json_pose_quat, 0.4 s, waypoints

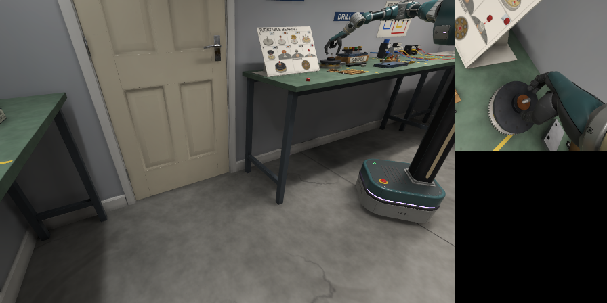R 530 -366 949, 2 -1 -100, 97 -25 2, 49, tips 15 14 125, 24 78 125, 7 79 125, -10 39 64, -21 39 59. Base. Camera 701 1440 1100, 29 -82 -50, -95 -32 -2
{"arm": {"position": [0.530, -0.366, 0.949], "rotation": [0.011, 0.792, 0.611, 0.006], "gripper": 0.049, "thumb": [0.015, 0.014, 0.125], "index": [0.024, 0.078, 0.125], "middle": [0.007, 0.079, 0.125], "ring": [-0.010, 0.039, 0.064], "little": [-0.021, 0.039, 0.059]}, "base": [0.000, 0.000, 0.000]}

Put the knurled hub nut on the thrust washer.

{"arm": {"position": [0.530, -0.366, 0.955], "rotation": [0.011, 0.792, 0.611, 0.005], "gripper": 0.050, "thumb": [0.015, 0.013, 0.125], "index": [0.023, 0.081, 0.126], "middle": [0.006, 0.077, 0.124], "ring": [-0.010, 0.040, 0.065]}}
